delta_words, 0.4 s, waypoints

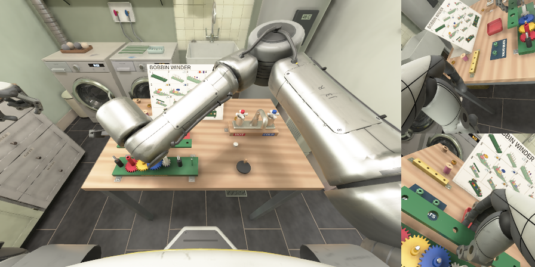R -167 390 303, 0 100 -1, 0 1 100, 31, tips 15 28 134, 26 74 135, 7 75 135, -11 47 60. L -603 309 355, 0 100 0, -82 0 -58, 28, tips 15 -20 122, 17 -81 123, 7 -47 80, -11 -44 71. Base. Head 0 48. Camera 511, 0 75 67, 100 0 0

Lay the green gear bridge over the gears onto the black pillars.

R left 35 down 9 near 36 tipaway 0 close 15t500520495i499490497m499490497r500499500 L right 0 open 1t500500500m500500500r500500500 B500500500 E500500
